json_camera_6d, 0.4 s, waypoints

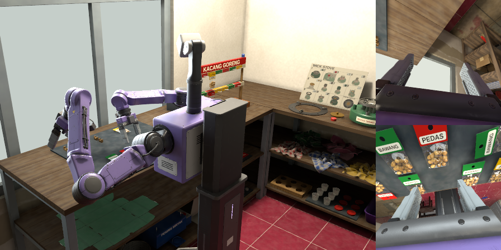R -278 69 1839, 29 95 10, 66 -27 70, 74. L -497 58 1420, -48 73 48, -35 34 -87, 94. Base. Camera 1621, 1 -93 -37
{"right": {"position": [-0.278, 0.069, 1.839], "rotation": [-0.694, 0.138, 0.707, 0.659, -0.275, 0.700], "gripper": 0.074}, "left": {"position": [-0.497, 0.058, 1.420], "rotation": [0.804, 0.587, -0.092, -0.350, 0.343, -0.872], "gripper": 0.094}, "base": [0.000, 0.000, 0.000]}

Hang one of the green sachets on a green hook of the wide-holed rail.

{"right": {"position": [-0.354, 0.123, 1.811], "rotation": [-0.688, 0.165, 0.706, 0.658, -0.267, 0.704], "gripper": 0.074}, "left": {"position": [-0.497, 0.059, 1.420], "rotation": [0.809, 0.579, -0.105, -0.358, 0.343, -0.869], "gripper": 0.094}, "base": [0.000, 0.000, 0.000]}
